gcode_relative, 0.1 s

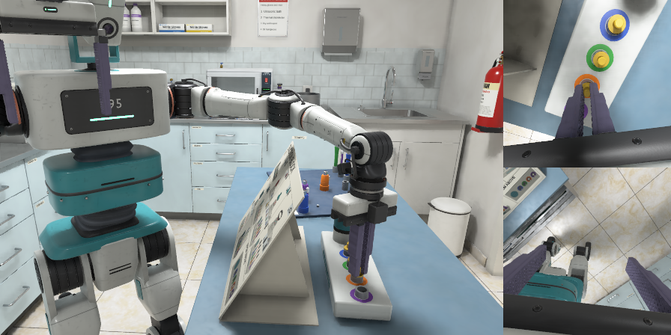R 344 -141 405, 0 0 -100, 0 -100 0, 128. L 624 322 70, 0 0 -100, 21 98 0, 11. Base. Camera 1002 -264 495, -75 59 -30, 62 79 1

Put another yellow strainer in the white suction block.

T2 G91 G1 X0.0 Y0.0 Z0.0 A0.0 B0.0 C0.0 S28.0
